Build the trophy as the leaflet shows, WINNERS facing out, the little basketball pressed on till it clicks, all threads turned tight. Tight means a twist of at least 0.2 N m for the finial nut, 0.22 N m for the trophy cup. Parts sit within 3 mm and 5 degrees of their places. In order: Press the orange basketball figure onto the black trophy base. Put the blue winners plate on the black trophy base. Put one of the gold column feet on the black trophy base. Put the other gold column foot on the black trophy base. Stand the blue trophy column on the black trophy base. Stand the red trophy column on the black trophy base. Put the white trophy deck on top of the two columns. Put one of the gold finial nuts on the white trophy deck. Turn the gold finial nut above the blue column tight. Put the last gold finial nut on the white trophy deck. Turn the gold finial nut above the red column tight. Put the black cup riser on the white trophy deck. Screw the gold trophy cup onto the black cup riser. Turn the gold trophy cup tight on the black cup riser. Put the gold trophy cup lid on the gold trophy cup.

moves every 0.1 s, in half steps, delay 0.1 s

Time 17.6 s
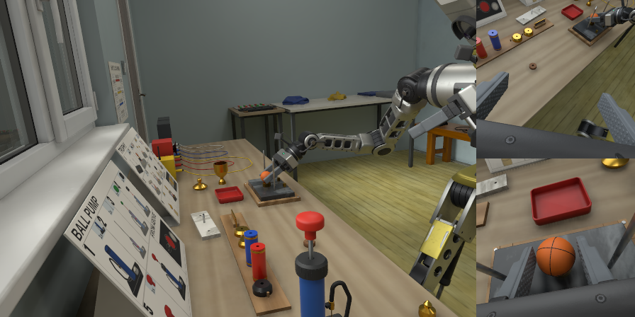C515 R513601557419557484480500598050e628581576 L592539432439558554568502573110e663549357

hold
hold
R504474501
R511446502
R514426504
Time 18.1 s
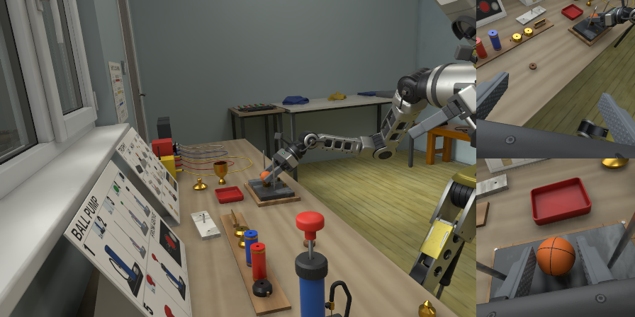C515 R513599557419557484480499598050e628583574 L592539432439558554568502573110e663549357

R511416502500500500505
R507404502501500497500
R504396499500500494506
R498396488501500491500
R491402474501500491506
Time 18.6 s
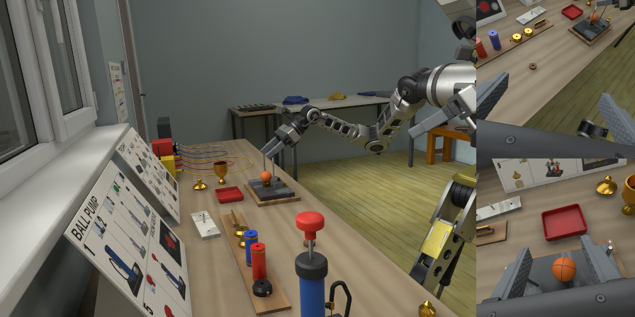C515 R516575557420558484481500598061e623576581 L592539432439558554568502573110e663549357

R479426446502500493500
R470456419501500491504
R465480404501500491500
R465494400502500493505e419460475
R465502400500500494500e420490447
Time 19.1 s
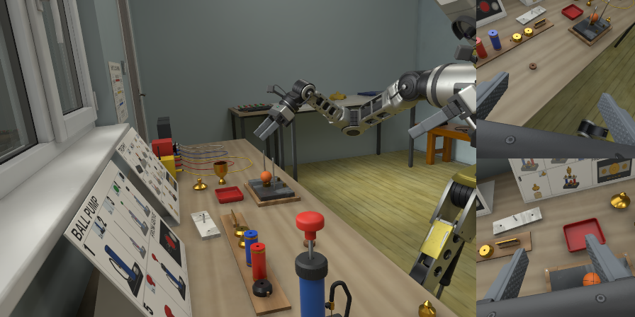C515 R510559541425565486481500598071e602559585 L592539432439558554568502573110e663549357

R462506397500498494505e421508426
R461518395500498494500e430518414
R464532398502498493505e444524412
R471554411502498493500
R476574426500500494505
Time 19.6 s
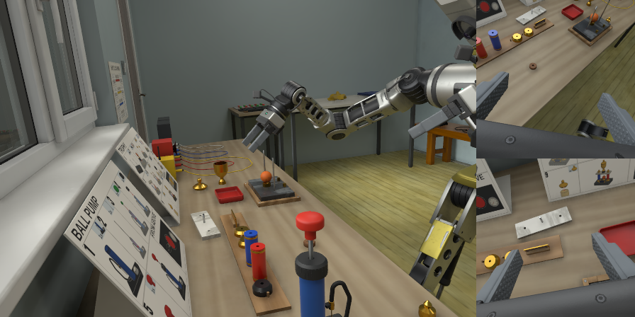C515 R501561517430570487481500598086e582560566 L592539432439558554568502573110e663549357

R483592445500500494500
R487600458500498494504
R490602465500498494500
R491592469502500495500
R494568477501500497500
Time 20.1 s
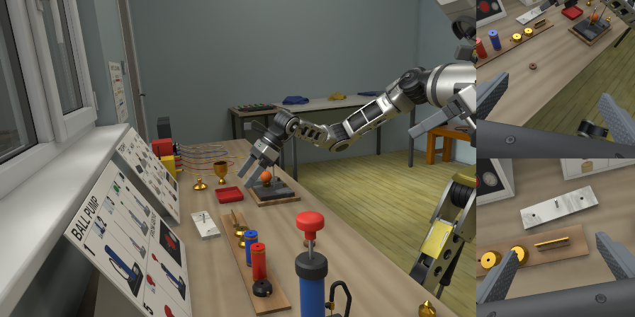C515 R495586500435575487481500598095e581568554 L592539432439558554568502573110e663549357

R497542486499500498500
R498522494499500498500
R499510498
hold
R500500500
